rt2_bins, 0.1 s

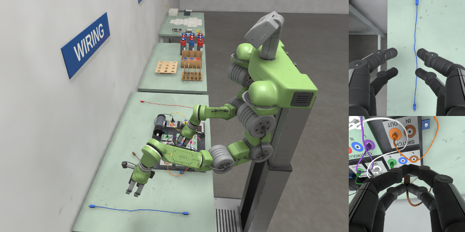R 386 -31 980, 38 -6 -92, 16 99 0, 0, tips 18 -1 145, 18 7 146, -18 8 147, -18 -8 147. L 569 335 1042, 41 0 -91, 0 -100 0, 30, tips 18 23 147, 18 -23 147, -18 -23 147, -18 23 146. Base. Camera 334 996 1925, 7 -80 -59, -100 -9 0

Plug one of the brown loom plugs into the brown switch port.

0 124 131 122 129 131 107 255 128 128 128 128 128 128 128 128 128 128 128 128 128 128 128 128 128 128 195 128 128 128 128 128 128 128 128 128 128 128 128 128 128 128
